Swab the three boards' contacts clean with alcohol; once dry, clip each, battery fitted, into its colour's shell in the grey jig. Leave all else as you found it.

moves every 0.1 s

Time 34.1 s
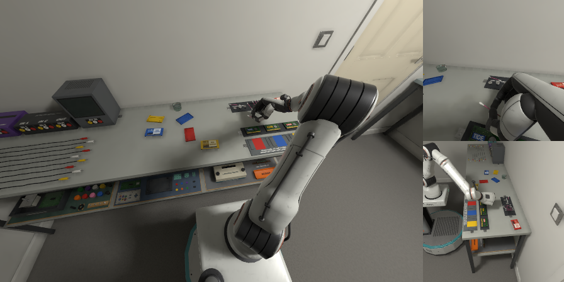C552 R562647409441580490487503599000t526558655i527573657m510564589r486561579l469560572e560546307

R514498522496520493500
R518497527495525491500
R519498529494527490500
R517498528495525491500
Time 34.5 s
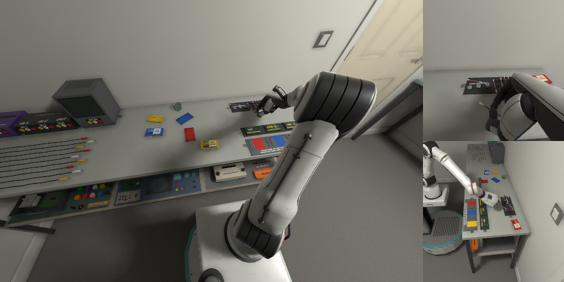C552 R569647419448585500516510598000t526558655i527573657m510564589r486561579l469560572e556543306

R515497525496522491500
R514497523496520491500
R512497521497519492500
R511498520497518493500
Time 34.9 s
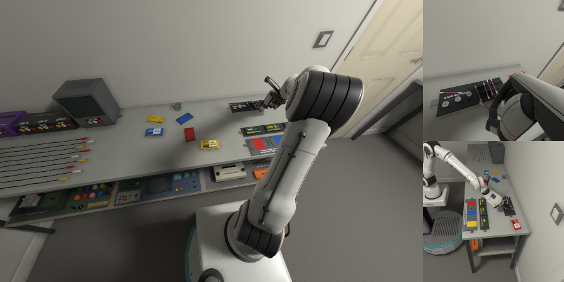C552 R577647431460591510551513585000t526558655i527573657m510564589r486561579l469560572e552544308

R510498519497517493500
R510498519497516493500
R511498521497517492500
R512498521497517492500
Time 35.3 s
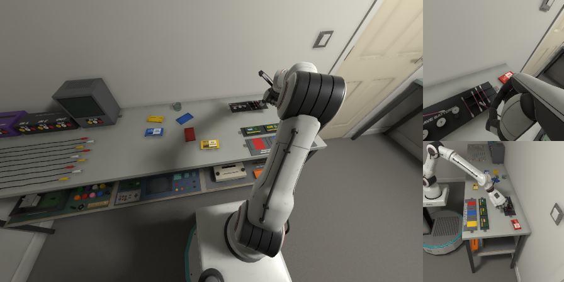C552 R582647440471595514571512569000t526558655i527573657m510564589r486561579l469560572e550546313

R512499522496518492500
R515500526495522492500
R518502530495525490500
R517506529495524490500
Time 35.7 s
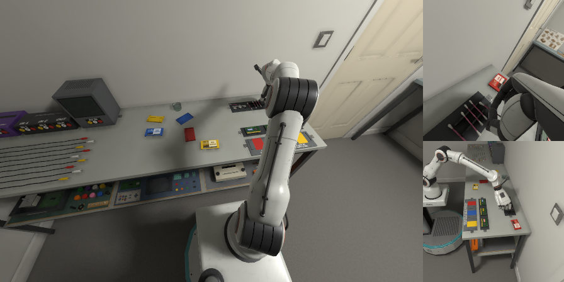C552 R590647451486598514590507543000t526558655i527573657m510564589r486561579l469560572e548556326

R514511525495520492500
R508515514497512495500
R503516505499505497500
R501508500
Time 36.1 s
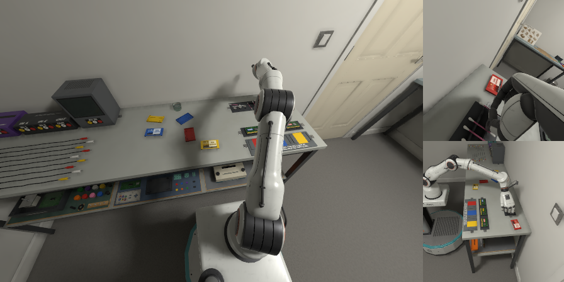C552 R594653458495599511597502524000t526558655i527573657m510564589r486561579l469560572e547571338

R500502500
hold
hold
R499503499501500499500
